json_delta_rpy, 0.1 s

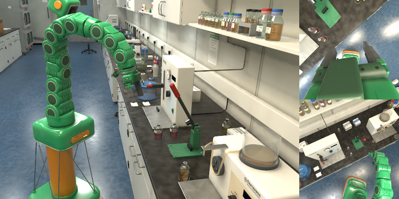R 617 31 353, 29 8 -95, 26 -97 0, 86. Camera 1360 -994 810, -51 79 -35, 84 55 2

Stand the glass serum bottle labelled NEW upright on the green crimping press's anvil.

{"arm": {"position": {"x": 15.6, "y": -6.6, "z": -17.6}, "rotation": {"roll": 0.3, "pitch": -1.5, "yaw": 1.5}}}
